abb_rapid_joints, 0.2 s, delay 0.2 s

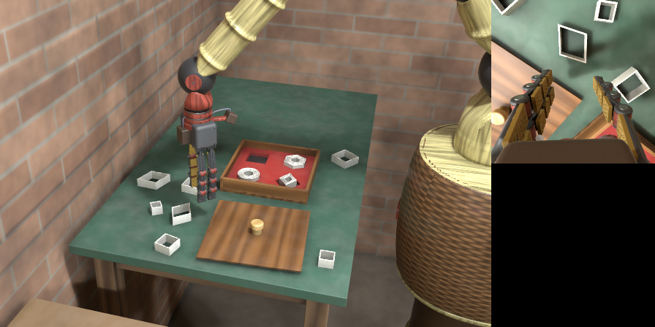R joints -14 33 33 74 0 40 -35, 653 159 878, -1 -1 -100, 76 -65 0, 57. Torso joints 281. Base. Camera 154 1202 1601, 30 -81 -50, -93 -36 2
MoveAbsJ [-14.4,33.0,33.3,74.1,-0.4,39.8,-35.1], vmax, fine, tool0;
g_MoveTo 57.3;
Set_torso [280.8];
Set_base [0.0,0.0,0.0];

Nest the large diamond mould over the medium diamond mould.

MoveAbsJ [-16.7,39.2,30.5,67.4,-0.2,42.7,-31.1], vmax, fine, tool0;
Set_base [0.2,0.0,0.0];
